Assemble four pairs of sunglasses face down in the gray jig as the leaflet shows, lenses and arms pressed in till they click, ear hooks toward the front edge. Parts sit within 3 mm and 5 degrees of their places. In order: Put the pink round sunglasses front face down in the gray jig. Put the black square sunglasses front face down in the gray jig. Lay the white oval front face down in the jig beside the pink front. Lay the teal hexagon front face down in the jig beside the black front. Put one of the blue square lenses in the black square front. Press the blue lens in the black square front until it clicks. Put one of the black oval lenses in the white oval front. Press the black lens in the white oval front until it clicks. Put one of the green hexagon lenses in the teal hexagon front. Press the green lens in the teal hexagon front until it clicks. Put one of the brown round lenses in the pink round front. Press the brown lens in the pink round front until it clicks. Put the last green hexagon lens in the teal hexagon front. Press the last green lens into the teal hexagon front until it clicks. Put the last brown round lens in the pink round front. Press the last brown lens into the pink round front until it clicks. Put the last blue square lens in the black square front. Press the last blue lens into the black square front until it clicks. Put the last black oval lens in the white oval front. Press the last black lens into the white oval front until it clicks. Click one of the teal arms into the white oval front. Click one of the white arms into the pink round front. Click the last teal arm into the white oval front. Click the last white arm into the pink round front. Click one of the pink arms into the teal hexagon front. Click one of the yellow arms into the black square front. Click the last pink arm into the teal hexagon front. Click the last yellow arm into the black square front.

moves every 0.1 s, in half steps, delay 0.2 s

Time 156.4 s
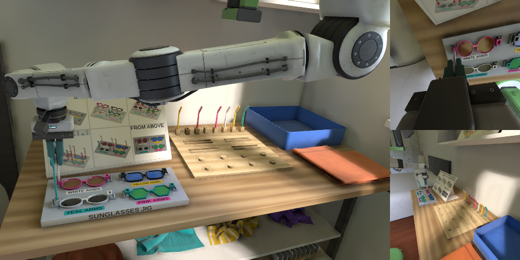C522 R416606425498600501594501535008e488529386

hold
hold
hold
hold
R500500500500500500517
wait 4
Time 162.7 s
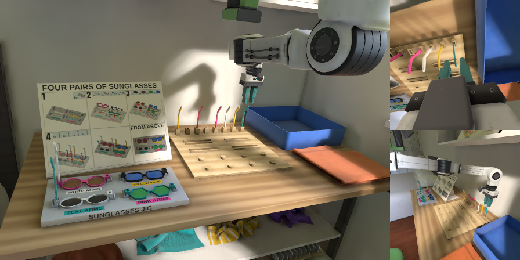C522 R570591567499600503594500533025e548524487

R498560502
R500566502
R500560502
R502546502
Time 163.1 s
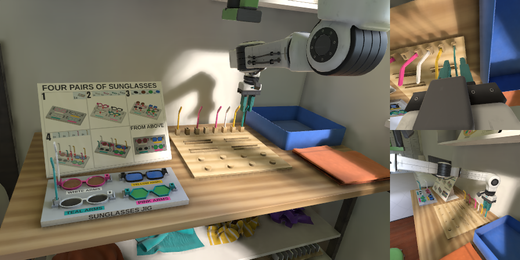C522 R570603568500600503594499533025e552531487

R500530500
R500514500
R500504500
hold
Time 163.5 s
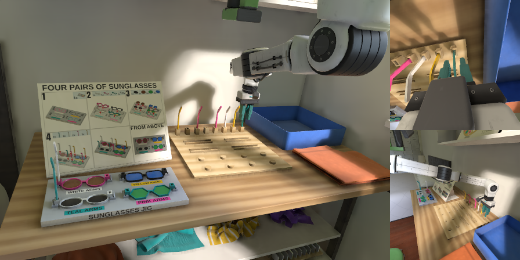C522 R570611568500600503594499533025e556534487

hold
R500500500500500500475
hold
hold
hold
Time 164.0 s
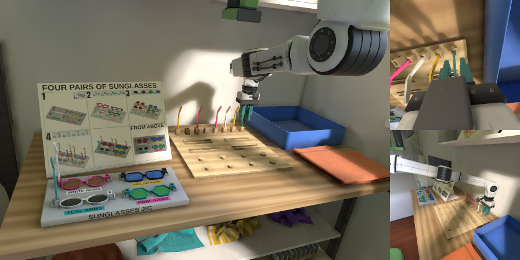C522 R570611568500600503594499533025e556534487

hold
hold
hold
hold
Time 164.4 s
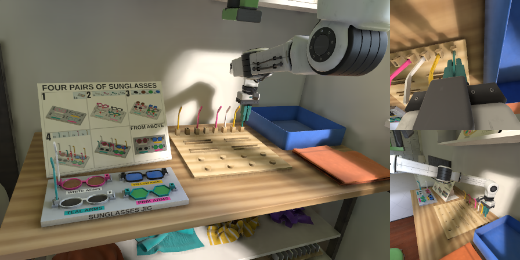C522 R570611568500600503594499533008e556534487

R500492500
R500480498
R500464498
R500454498
R504454485e461478490
R512462460e435486479
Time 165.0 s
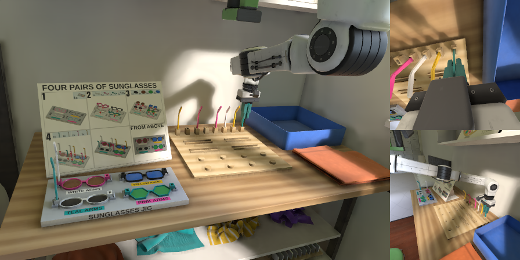C522 R570606568500600503594499533008e552531487

R506476433e411498462
R493490408
R474498398
R452500403498498498500
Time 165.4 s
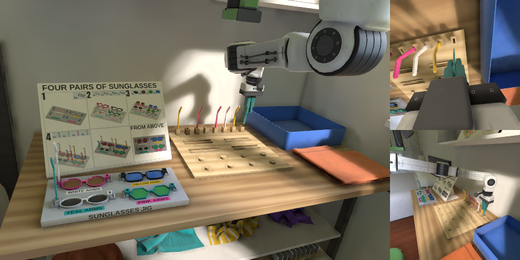C522 R571599558499600504594500533008e534531479

R437500411e413508428
R431500411e419504423
R431500411e426504420
R431500411e432504415
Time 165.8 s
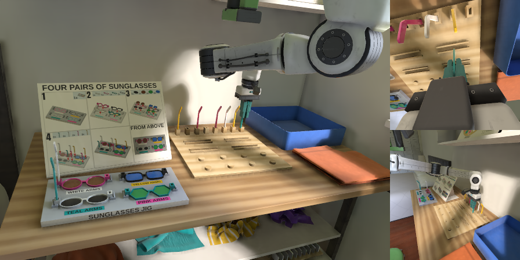C522 R560599537500600503594499534008e514533464

R433502411e437504411
R433500411e445502412
R432500413496500500500e451500409
R432500413e457500404
